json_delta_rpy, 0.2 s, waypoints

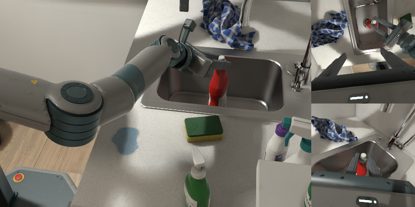R 750 234 246, 57 62 -54, 74 -67 0, 30. L 635 312 417, 0 0 -100, 0 -100 0, 128. Camera 752 -722 1001, -15 70 -70, 98 18 -3

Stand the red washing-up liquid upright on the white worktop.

{"right": {"position": {"x": 8.0, "y": -20.0, "z": 60.7}, "rotation": {"roll": 0.5, "pitch": -0.4, "yaw": 3.0}, "grip": 0.20}, "left": {"position": {"x": -0.5, "y": -0.5, "z": 0.4}, "rotation": {"roll": 0.1, "pitch": -0.1, "yaw": 0.0}}}
